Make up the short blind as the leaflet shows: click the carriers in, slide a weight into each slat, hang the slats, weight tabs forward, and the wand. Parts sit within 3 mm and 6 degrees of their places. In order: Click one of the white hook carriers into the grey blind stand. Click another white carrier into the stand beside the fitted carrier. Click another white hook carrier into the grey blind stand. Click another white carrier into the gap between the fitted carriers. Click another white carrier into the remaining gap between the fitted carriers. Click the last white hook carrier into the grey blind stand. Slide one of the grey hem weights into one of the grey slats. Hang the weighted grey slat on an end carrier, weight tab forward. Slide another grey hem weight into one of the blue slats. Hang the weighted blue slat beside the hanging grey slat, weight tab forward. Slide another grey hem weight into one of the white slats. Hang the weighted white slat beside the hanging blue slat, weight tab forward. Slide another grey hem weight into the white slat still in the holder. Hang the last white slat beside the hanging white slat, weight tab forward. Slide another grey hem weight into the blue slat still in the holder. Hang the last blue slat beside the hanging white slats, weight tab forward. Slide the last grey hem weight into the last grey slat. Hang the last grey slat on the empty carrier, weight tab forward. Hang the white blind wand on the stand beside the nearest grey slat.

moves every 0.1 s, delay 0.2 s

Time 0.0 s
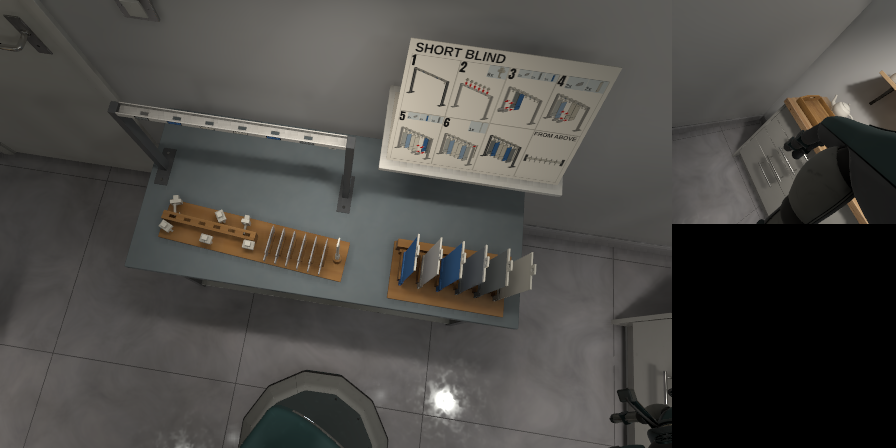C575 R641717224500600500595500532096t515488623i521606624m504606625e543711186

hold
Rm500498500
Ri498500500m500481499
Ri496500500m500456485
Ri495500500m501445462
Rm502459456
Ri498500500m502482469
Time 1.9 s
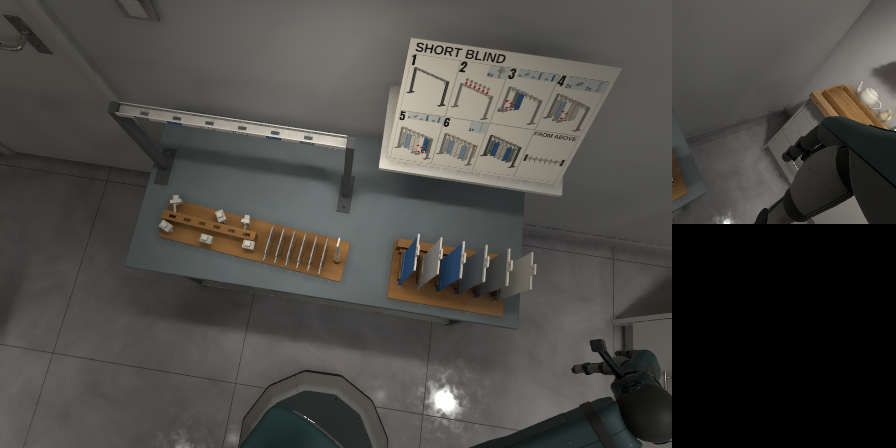C575 R624722245483598508595514527051t515501626i516590628m506544573e538709192

R456511541501504511500t500515502i500488501m500500498
R454511539500505511500t500502499i500499498m500500501
R452512537499506511500t500504498m500500501
R451513534499506511500t500499498
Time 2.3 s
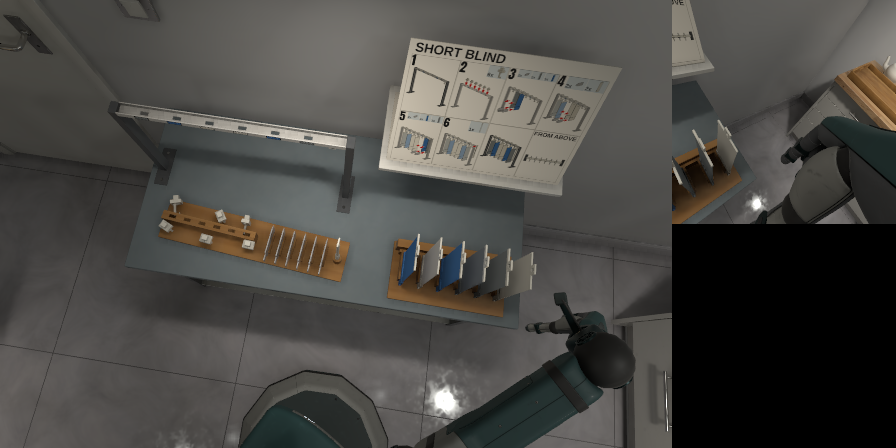C575 R605726262468594512593529522044t515505627i516584629m506544573e532707197

R450514532498506510500t500497499
R450515530497506509500t500513500i500488500m500500498
R450517529497507509500t500505500i500495500m501500500
R449518527496507509500t500506500i500495500m501500500
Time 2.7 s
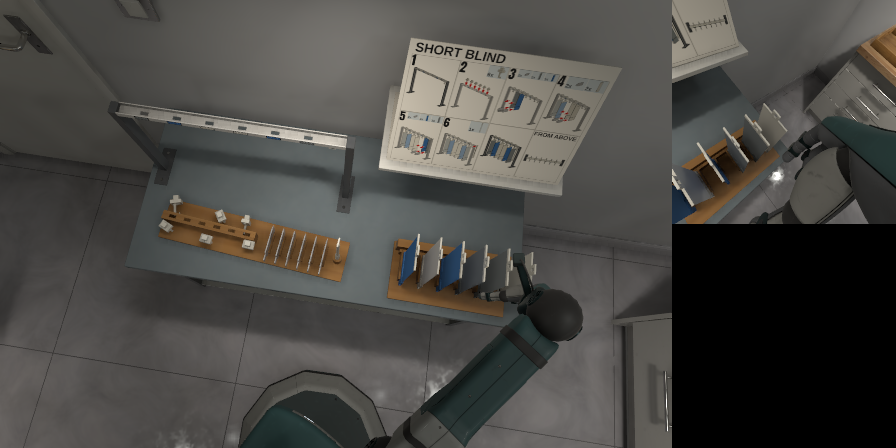C575 R581732277453588513588545512044t515506625i516588626m506544574e523705202

R448518524495507508500t501518497i501483497m500500498
R448519521495508507500t500502500i500496500m499500500
R447519518494508506500t499502500i499496500
R447519515493508506500t500502500i500497500
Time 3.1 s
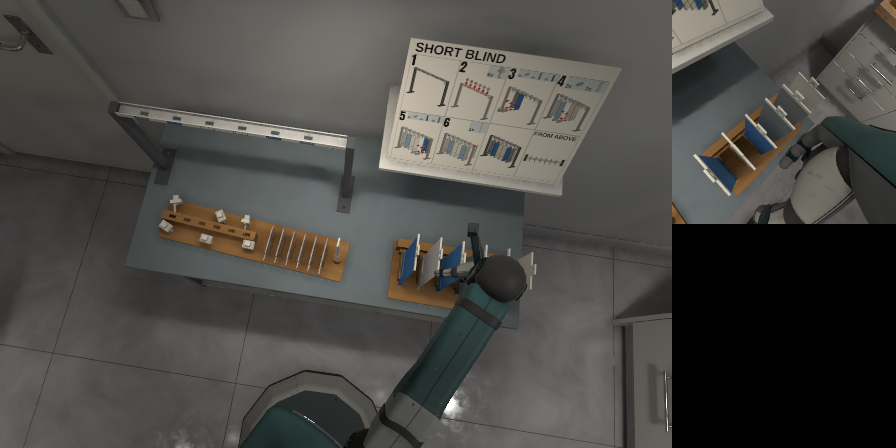C575 R561739287446583513584555500024t516520624i516574625m507544573e518705204

R446519514492507505500t501514497i501485497m500500498
R446519511492507504500t500504500i500495500m500500501
R446520508492508503500t500501500i500499500m500500501
R447521506492508502500t500510498i501491498m500500499
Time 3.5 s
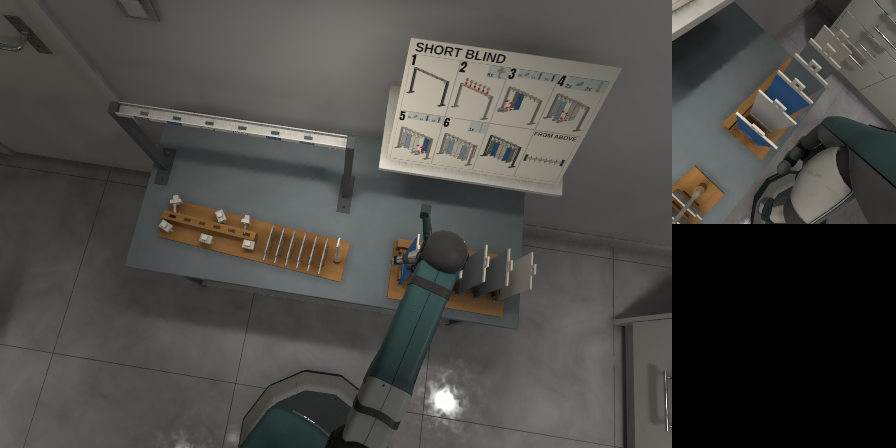C575 R537748293441580511578560485014t516526623i516567624m506543573e511704206

R447522505491508501500t499501501i499500501m500500501
R448523503491508500500t500508499i500492499m500500499
R449524500491508499500t500495502i499506502m500500502
R450525498491508498500t500496501
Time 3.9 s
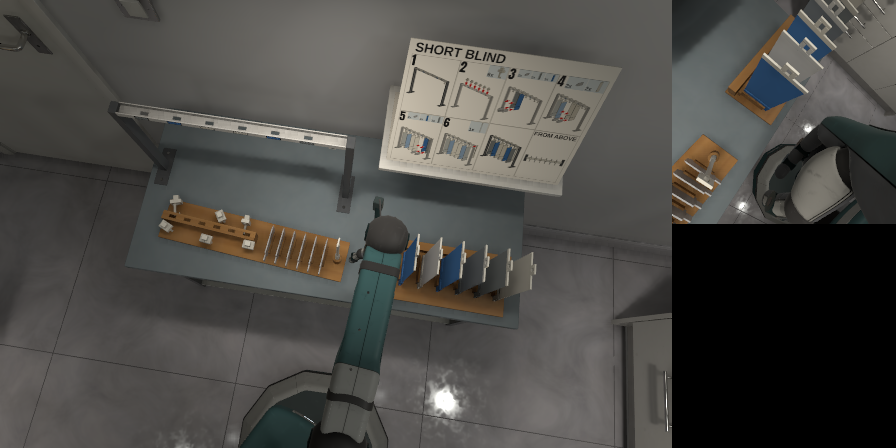C575 R514757295440580508574559468009t515529623i516564625m506543573e504704209

R450526497491507497500
R452526495492507496500
R455524494493507495500
R461521493493506495500
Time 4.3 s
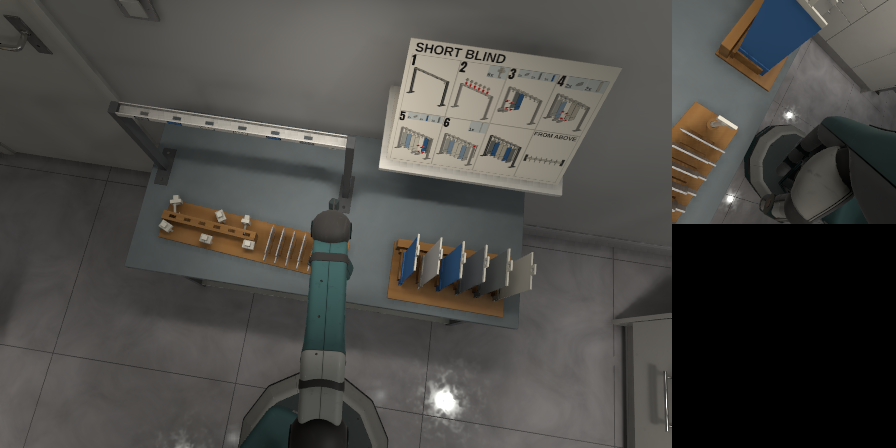C575 R491768293445583504572550452015t515526625i515568626m506543575e497705212

R467518493494505495500
R476514494496504496500
R485509495497502497500
R492505498
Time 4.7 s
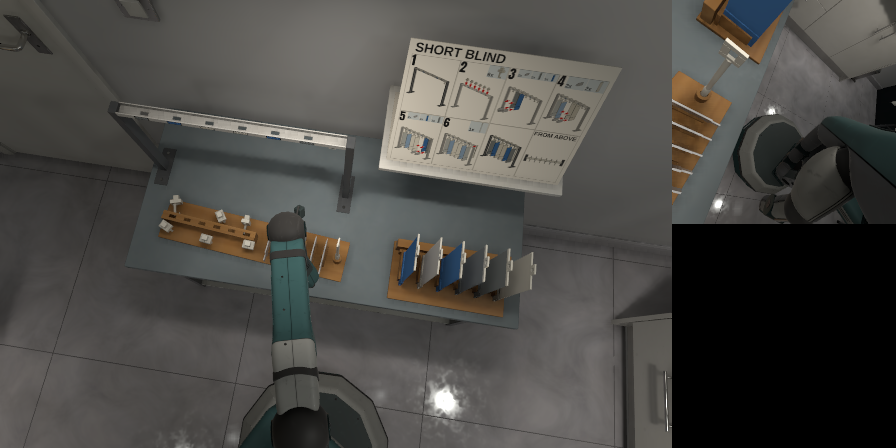C575 R474778290453588501571539441015t515526625i515568626m506543575e488707215

hold
R501500499
hold
hold
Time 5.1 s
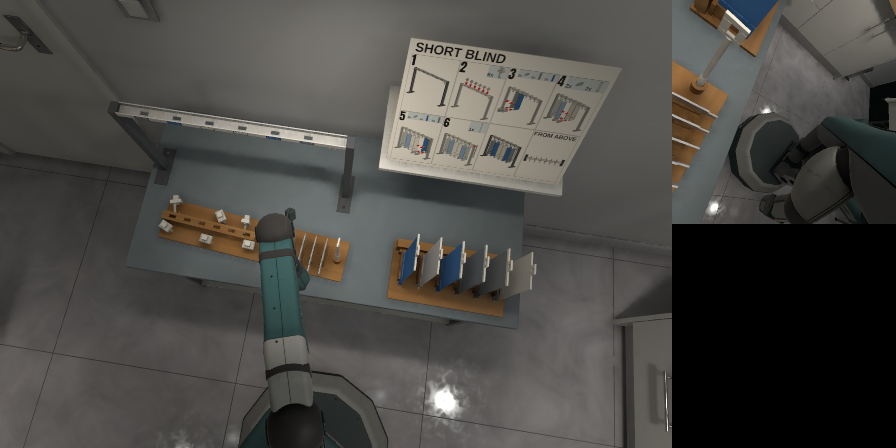C575 R472779289454589500571537440015t515526625i515568626m506543575e487708216

B500500498
B500500492
B500500484
B500500476
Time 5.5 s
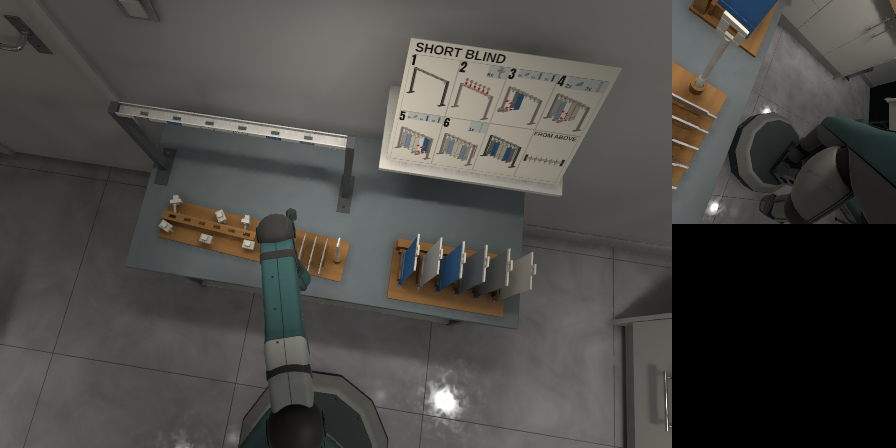C575 R473779289454589500571537439015t515526625i515568626m506543575e488708216

R501500500500501500500 B500500468
B500500461
B500500454
R501500500 B500500448
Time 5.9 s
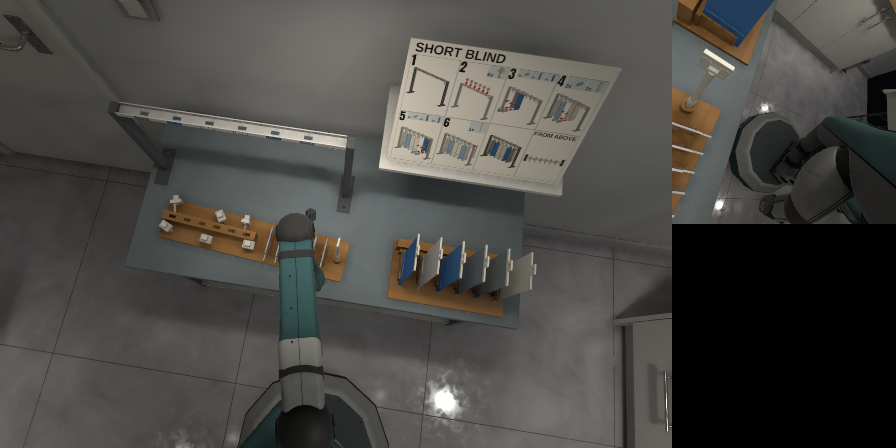C575 R483779289454589504566537434015t515526625i515568626m506543575e491708216

B500500442
B500500437
R501499500 B500500432
B500500427
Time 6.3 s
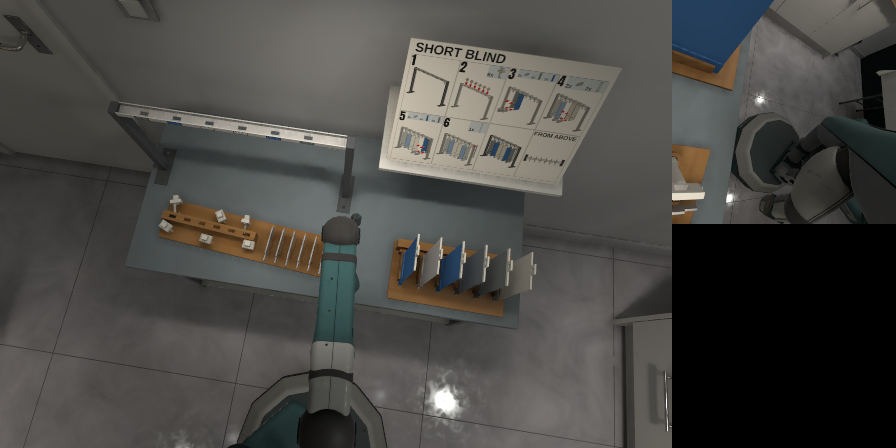C575 R507779288456589512552537423015t515526625i515568626m506543575e503708213

B500500423
B500500420
B500500418
B500500415
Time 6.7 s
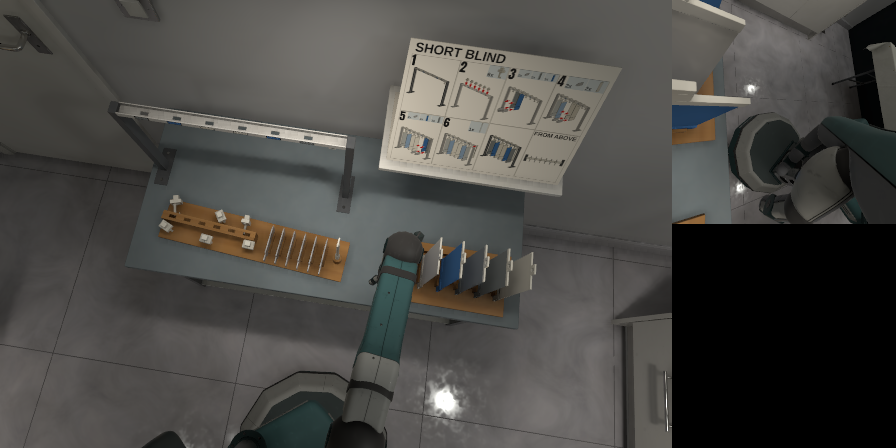C575 R536779280459589522533537413015t515526625i515568626m506543575e515708208

B500500415
B500500415
B500500417
B500500418
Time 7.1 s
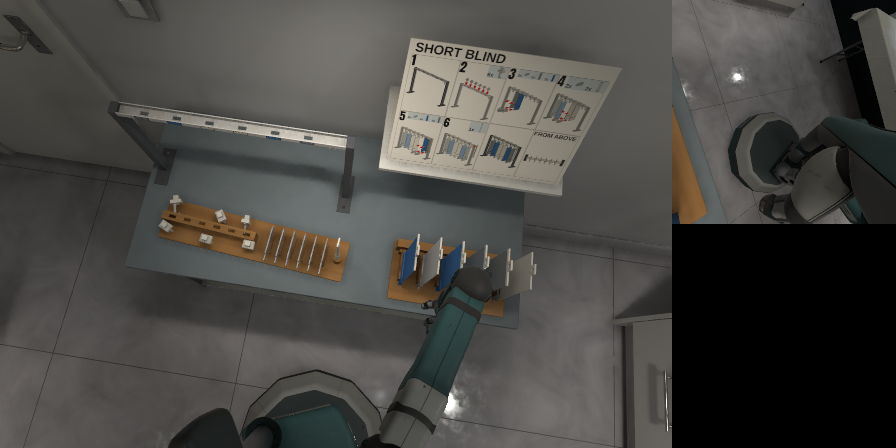C575 R562779265465589530513537408015t515526625i515568626m506543575e524708202

B500500420
B500500422
B500500426
B500500430
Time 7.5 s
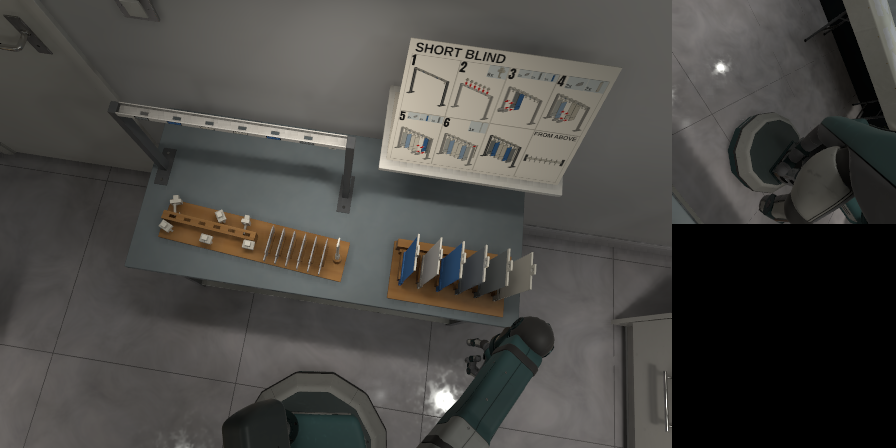C575 R585779244474589538491537407015t515526625i515568626m506543575e533708191

B500500436
B500500441
B500500447
B500500453
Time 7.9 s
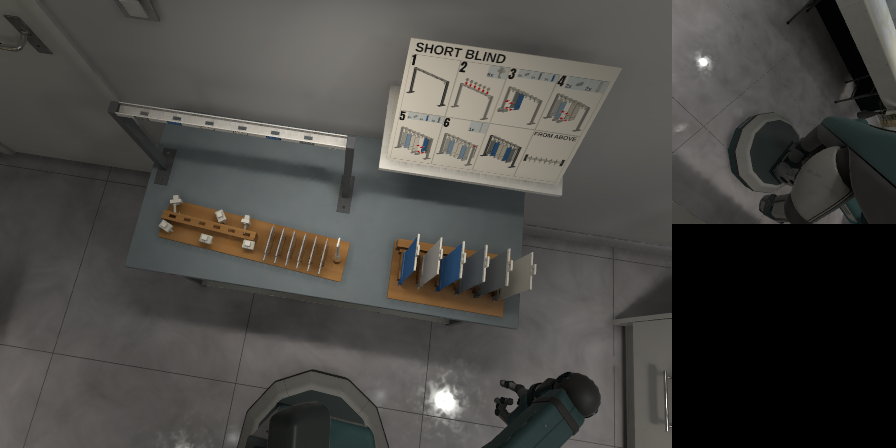C575 R601779222482589542472537411015t515526625i515568626m506543575e539708180

R499500501 B500500460
B500500468
B500500476
R500500501 B500500484
